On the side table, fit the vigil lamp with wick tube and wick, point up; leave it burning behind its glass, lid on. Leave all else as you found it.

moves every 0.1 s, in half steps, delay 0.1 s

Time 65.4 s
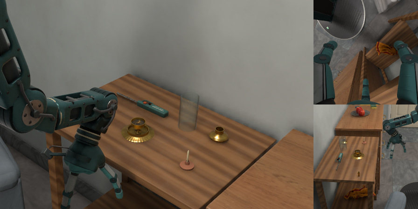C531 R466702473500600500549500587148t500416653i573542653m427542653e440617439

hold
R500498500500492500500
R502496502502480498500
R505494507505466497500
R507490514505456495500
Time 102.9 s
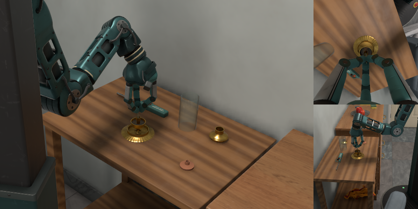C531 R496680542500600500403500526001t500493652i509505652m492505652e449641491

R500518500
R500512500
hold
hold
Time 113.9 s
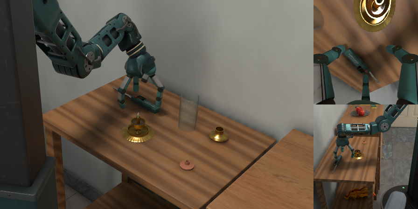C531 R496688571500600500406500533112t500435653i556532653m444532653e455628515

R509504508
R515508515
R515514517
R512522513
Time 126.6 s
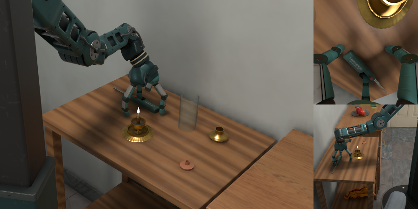C531 R499697574500600500406500533114t500434652i556532653m443533653e458622521

R498468498
R493464494
R486468489
R481480484
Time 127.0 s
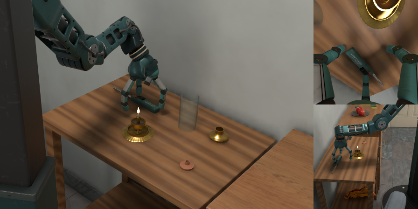C531 R497690573500600500406500533113t500435652i556532652m443533653e456626518

R479492483
R486498489
hold
hold
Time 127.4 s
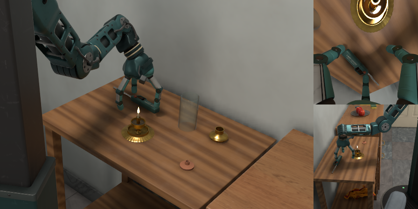C531 R494689571500600500406500533113t500435652i556532652m443533653e454629515

hold
hold
hold
hold
R503510505
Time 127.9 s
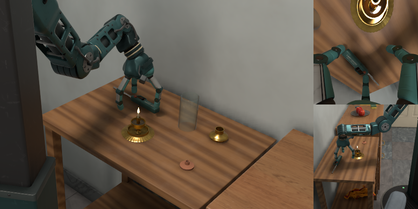C531 R494689571500600500406500533113t500435652i556532652m443533653e454628515

R507520508
R505524505502500498500
R502522500
R498516498
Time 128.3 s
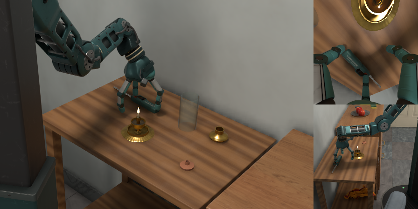C531 R495692572501600502406500533113t500435652i556532652m443533652e455628516

R499514496
R504514493
R508512490m501499501
R511512486
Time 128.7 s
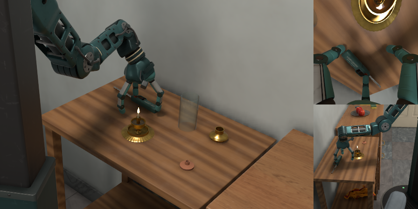C531 R496693571500600503405499532114t500435652i556532652m442534652e455629514

R514512484m503498501
R514510484
R511508486m504498501
R506498491
